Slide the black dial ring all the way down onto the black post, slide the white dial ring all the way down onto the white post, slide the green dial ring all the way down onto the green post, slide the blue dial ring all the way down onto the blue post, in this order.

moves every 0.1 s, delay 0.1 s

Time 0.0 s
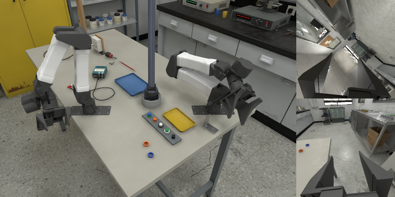C538 R414647394546529416417481448075 L579645399494524403577562511075

hold
R500500500496498507500
R500500500490494518500
R499500500482489533500
R498499499476484546500
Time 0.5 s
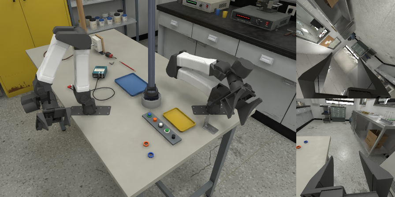C538 R415647394546529416425462446075 L579645399494524403577562511075

R498499499471481555500
R498499499469480559500
R498500499470481557500
R499500499471481555463
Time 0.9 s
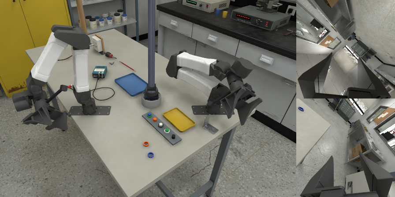C538 R415647394546529416478412458075 L579645399494524403577562511075

R501499499477483545500
R506499498487485531500
R514501498497485520500
R521503499502484516500
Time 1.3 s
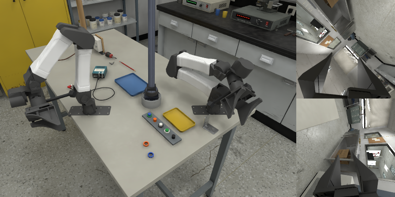C538 R417647394549532419523405477038 L579645399494524403577562511075

R526505500504482515500
R528506500504481515500
R529506500504481515500
R529506500503482516500
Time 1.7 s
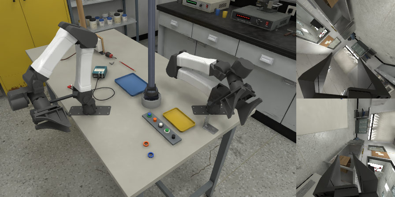C538 R425649394558542431540411479038 L579645399494524403577562511075

R530505500502482516500
R530504500500482516500
R530504500499482516500
R530504500498482516500
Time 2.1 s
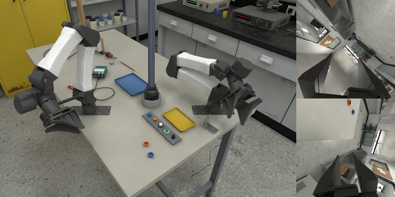C538 R438652394564556447560421489038 L579645399494524403577562511075

R531503500497482516500
R532503501496482516500
R533502502494483515500
R535501502493483515500
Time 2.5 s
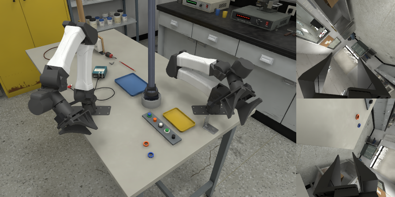C538 R449654396564566460573432505038 L579645399494524403577562511075

R536500502492483514500
R536500503491483514500
R537501504491483513500
R538502506491482513500
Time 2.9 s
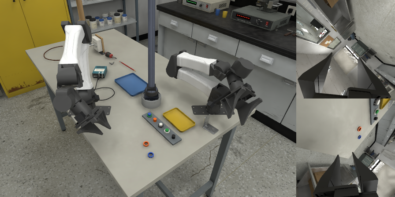C538 R461656398560573467580446526038 L579645399494524403577562511075

R540502507490482512500
R540501507489483511500
R542500509488483509500
R543498511487483508500
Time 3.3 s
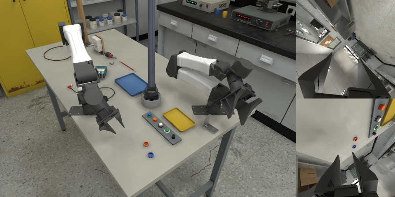C538 R474657402557577471578461549038 L579645399494524403577562511075

R544497513485483507500
R544495514484482506500
R545494516484482504500
R544494517484483503500
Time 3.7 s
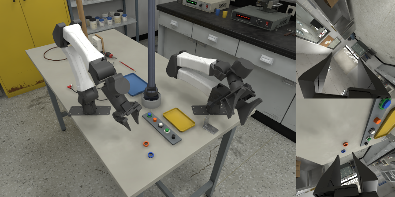C538 R489657407557577470568477569038 L579645399494524403577562511075

R542499520485483502500
R540506524485484502500
R539509525486484501500
R537508526486485499500
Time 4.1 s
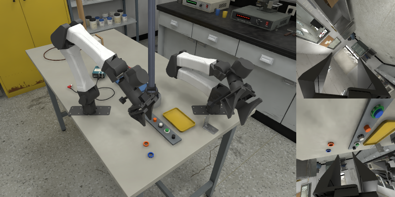C538 R502657415561572468554491584038 L579645399494524403577562511075

R530509524489487499500
R522511521492490500500
R513511514495493500500
R506510508
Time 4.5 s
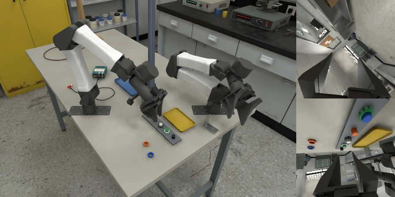C538 R511659422567568469543499590038 L579645399494524403577562511075

hold
R500506500
hold
hold
R499505501
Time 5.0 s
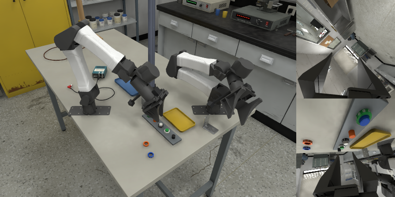C538 R512660423568567469541500591038 L579645399494524403577562511075

R501509502500500501500
R504514504502500500500
R505521505502500499500
R504525504502500498500
R502526503
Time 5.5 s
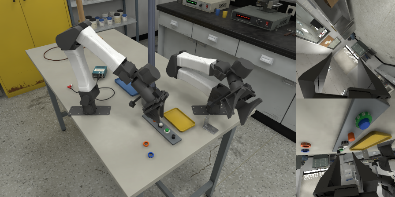C538 R513664424568567470542498591038 L579645399494524403577562511075

R501524502
R500519502
R500514503
R499510503
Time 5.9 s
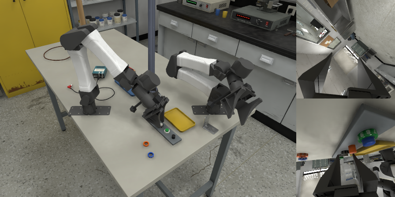C538 R514670424569566470542498591038 L579645399494524403577562511075

R499507502
hold
R497507503501499502462
hold
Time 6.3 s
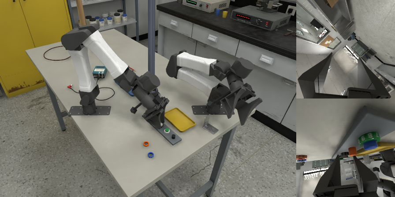C538 R515670424570565470542497591038 L579645399494524403577562511075

hold
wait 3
R501495502501499500500
R504483501500499498500
R504476501500499497500
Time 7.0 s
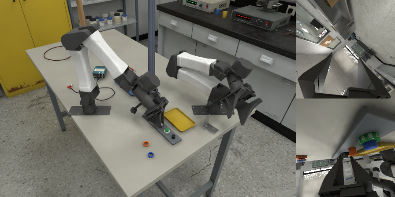C538 R514670424570565470542497591023 L579645399494524403577562511075

R505472499
R510476491498500496500
R515482480497500496500
R522489467496500494500
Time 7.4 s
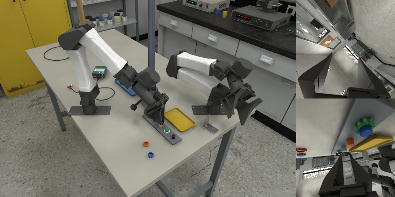C538 R516664422571563469542497591023 L579645399494524403577562511075

R528495458495501492500
R526500460496501492500
R521502467496500493500
R514501478
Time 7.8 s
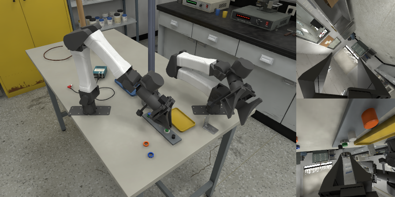C538 R523662411575557466543498590023 L579645399494524403577562511075

hold
R506498494
hold
hold
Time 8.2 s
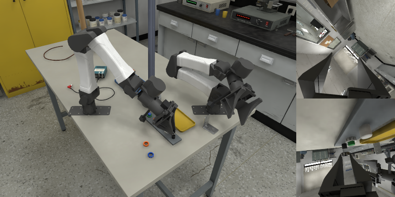C538 R525663406576554465543499590023 L579645399494524403577562511075

hold
R504502499500499499500
R503507501501499500500
R502509501502499501500
R501510500
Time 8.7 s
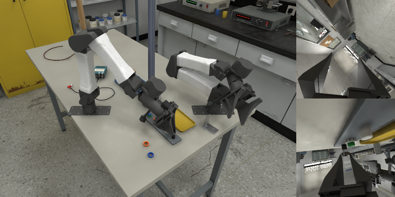C538 R526665407576555466542498591023 L579645399494524403577562511075

R501509500501500501500
R500509499
R498510500
R496513501500499501500
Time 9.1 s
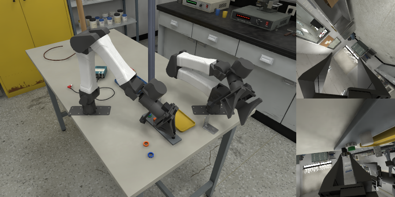C538 R526666407576555466542498591023 L579645399494524403577562511075

R497513499501501503500
R499511497503502505500
R500512496505503508500
R500512497505502510500
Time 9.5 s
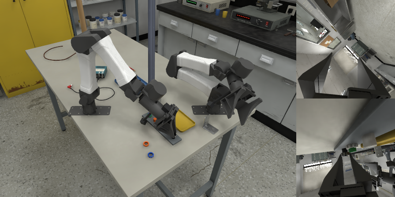C538 R526668406576556466543498590023 L579645399494524403577562511075

R501510497505502509500
hold
R501504497502502504500
hold
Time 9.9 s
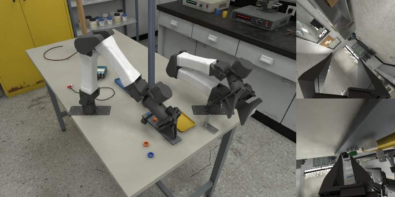C538 R527670406570563468544497590023 L579645399494524403577562511075

hold
R500503497500501501515
hold
hold
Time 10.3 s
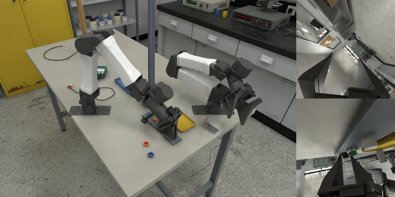C538 R527670406570564468543497590038 L579645399494524403577562511075

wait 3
R502492496499502499500
R504482496498502498500
R503477496
R500475499499500498500
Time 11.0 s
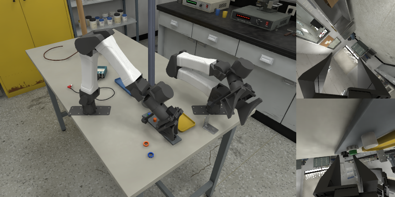C538 R527669405570564467544498590038 L579645399494524403577562511075

R493480511499497499500
R485487522499495501500
R479495527499494502500
R478502528500494503500
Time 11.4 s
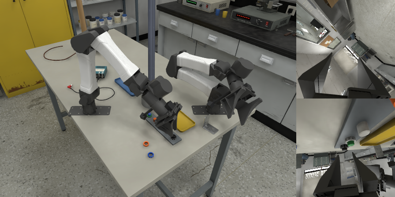C538 R525663409571563469541498591038 L579645399494524403577562511075

R482505520500496503500
R489504511
hold
hold
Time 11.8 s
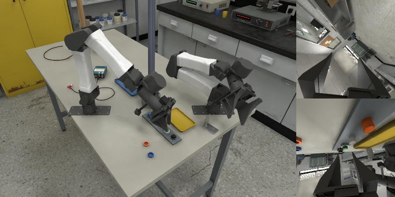C538 R520664415571565472538499592038 L579645399494524403577562511075

R497508505501499501500
R498514506502499501500
R499519506
R500520504502499501500
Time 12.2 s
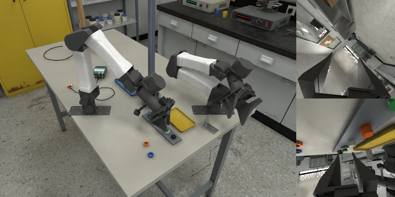C538 R520666415571565472538498593038 L579645399494524403577562511075

R499520504
R499516504
hold
R499507503501499500500
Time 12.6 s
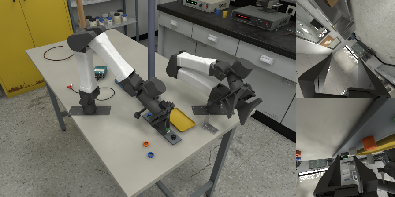C538 R520670416571565473537498593038 L579645399494524403577562511075

R498507503501499501462
hold
hold
R498507505502499501500
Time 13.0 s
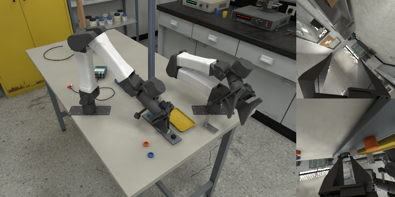C538 R520670415571565473537498593023 L579645399494524403577562511075

hold
R498507504
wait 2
R501495504501499499500
R504484503500499498500
R504477502
R502475504500499497500
R494480512499497494500
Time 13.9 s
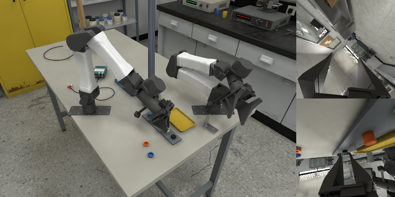C538 R520667415571564472538498593023 L579645399494524403577562511075

R485488521498496492500
R477497528498494490500
R476504529498494490500
R483504521
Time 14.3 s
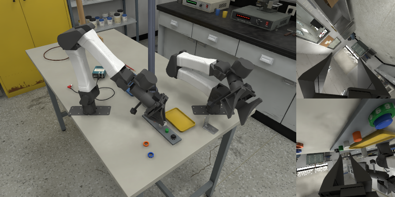C538 R515663422578557474533497594023 L579645399494524403577562511075

R491502512499497496500
R498499506
hold
R500499502
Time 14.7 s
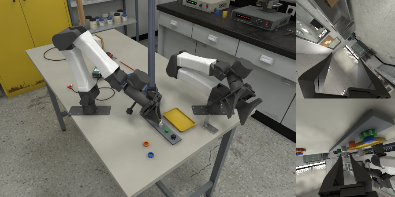C538 R512665425581554475531497595023 L579645399494524403577562511075

R500501499499500500500
R500504496499501501500
R500506496
R501508497499500502500
R501508498499500502500
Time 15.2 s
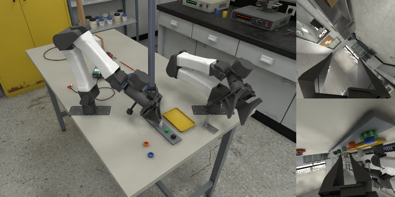C538 R512666424580554475532498595023 L579645399494524403577562511075

R500508498500500502500
R498510499501501501500
R496512501501502501500
R497512502502501504500
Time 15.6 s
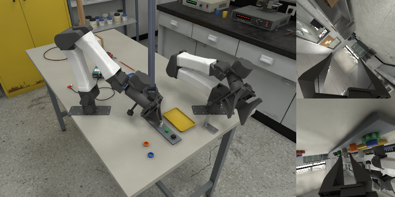C538 R513667424580554475532498595022 L579645399494524403577562511075

R499511502503499507500
R500512502504498510500
R500513502504498512500
R501511502503498510500
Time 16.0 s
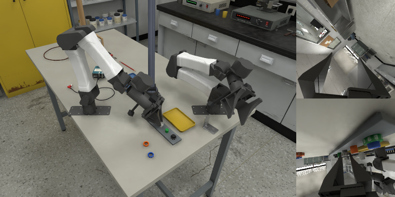C538 R514669424577560476532498595022 L579645399494524403577562511075

R501508502503498508500
hold
hold
R500503502501499502515
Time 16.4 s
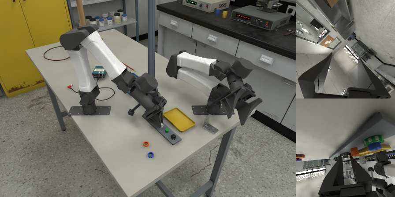C538 R514670424573564477531498595023 L579645399494524403577562511075

hold
hold
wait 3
R502493501501499500500
R503484501500499498500
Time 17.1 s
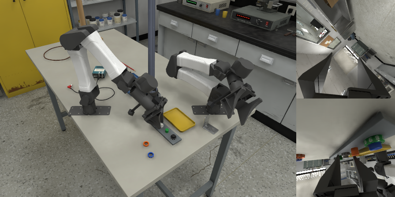C538 R514670424573564477531498595038 L579645399494524403577562511075

R503478501
R501476502
R493482511500495499500
R483489521500491501500
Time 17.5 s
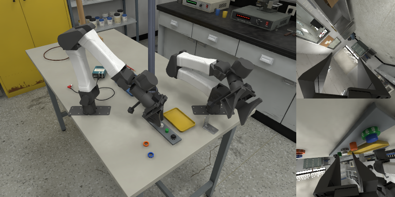C538 R513666424573564478531498595038 L579645399494524403577562511075

R474495534500485502500
R466501542501481504500
R466505541501482504500
R472506533501485504500
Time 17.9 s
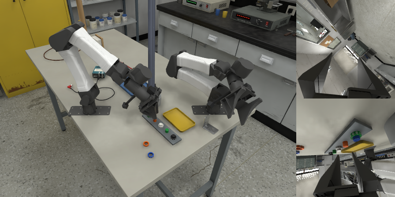C538 R506663435575565490515498599038 L579645399494524403577562511075

R482505522
hold
hold
hold
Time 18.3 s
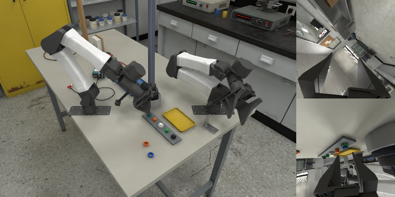C538 R501663441575566497506498600038 L579645399494524403577562511075

R497508502
R499513501500500501500
R500517502
R501519502500500500500
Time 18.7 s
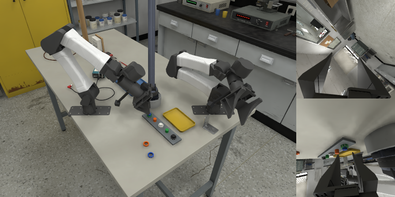C538 R501665441575567497506498600038 L579645399494524403577562511075

R500518502
R499515501
R499510501
hold
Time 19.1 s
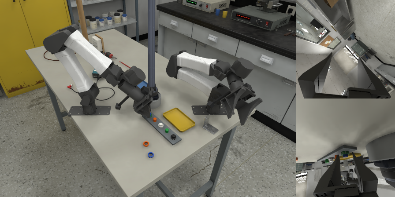C538 R501670441575566497506498600038 L579645399494524403577562511075

hold
R498505501500500501462
hold
R498504501
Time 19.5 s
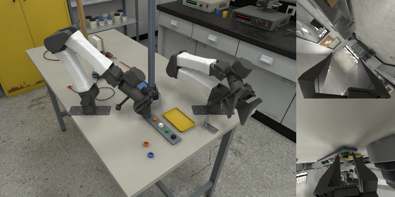C538 R501670441575566497505498600023 L579645399494524403577562511075

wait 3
R501494501500500500500
R503485500500500499500
R503478500500500498500
R504475498
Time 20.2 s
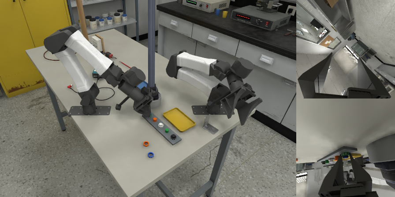C538 R501669441575566497506498600023 L579645399494524403577562511075

R509478491499501497500
R516483481499502496500
R524490467498504494500
R531496456498505493500
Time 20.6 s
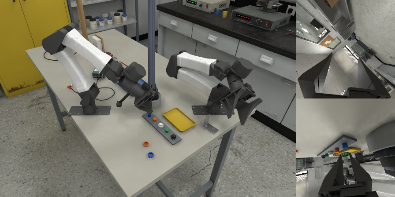C538 R504663437577564495507499600023 L579645399494524403577562511075

R535498451498506492500
R535497450498506492500
R529498457498505493500
R522501467498504495500
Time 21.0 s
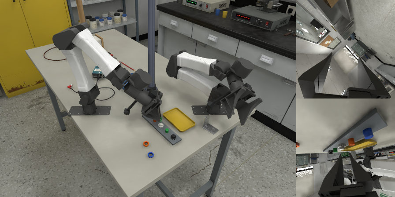C538 R515663422581557488514500599023 L579645399494524403577562511075

R515502479
R510500488499500498500
hold
hold
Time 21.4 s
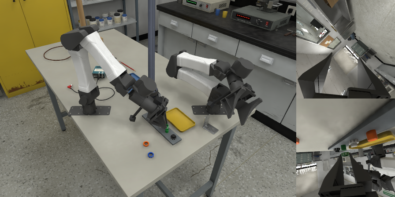C538 R519664416582555485517500599023 L579645399494524403577562511075

R504497497499500498500
hold
hold
R501502498499500500500
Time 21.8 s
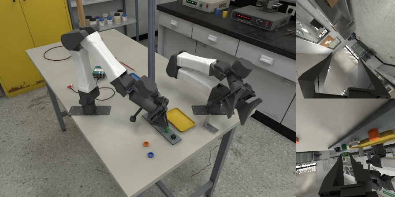C538 R519664415583554485517501598023 L579645399494524403577562511075

R500507498499501502500
R499509498500501503500
R499510498
R500509499500500502500
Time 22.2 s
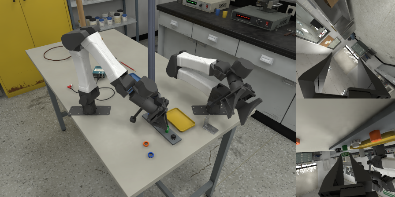C538 R519665415581556485518501598023 L579645399494524403577562511075

R500509499
R499510500500501500500
R497512500501501500500
R497512501502500503500
